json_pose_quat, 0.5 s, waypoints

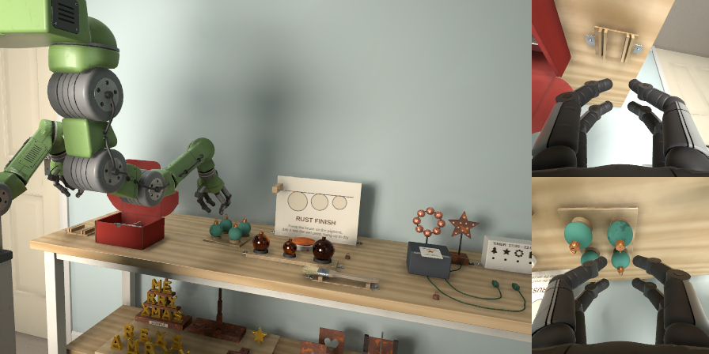R 682 -250 127, 49 -4 -87, 9 100 0, 34, tips 18 -25 146, 18 25 147, -18 25 147, -18 -25 147. L 533 250 164, 49 8 -87, -17 99 0, 21, tips 18 19 147, 18 -19 146, -18 -19 147, -18 19 147. Base. Camera -642 -819 477, 95 28 -16, 29 -96 5
{"right": {"position": [0.682, -0.250, 0.127], "rotation": [0.255, 0.042, 0.966, -0.012], "gripper": 0.034, "thumb": [0.018, -0.025, 0.146], "index": [0.018, 0.025, 0.147], "middle": [-0.018, 0.025, 0.147], "ring": [-0.018, -0.025, 0.147]}, "left": {"position": [0.533, 0.250, 0.164], "rotation": [0.257, -0.083, 0.963, 0.020], "gripper": 0.021, "thumb": [0.018, 0.019, 0.147], "index": [0.018, -0.019, 0.146], "middle": [-0.018, -0.019, 0.147], "ring": [-0.018, 0.019, 0.147]}, "base": [0.000, 0.000, 0.000]}

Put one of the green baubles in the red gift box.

{"right": {"position": [0.695, -0.250, 0.083], "rotation": [0.256, 0.042, 0.966, -0.012]}, "left": {"position": [0.533, 0.250, 0.163], "middle": [-0.018, -0.018, 0.147]}}
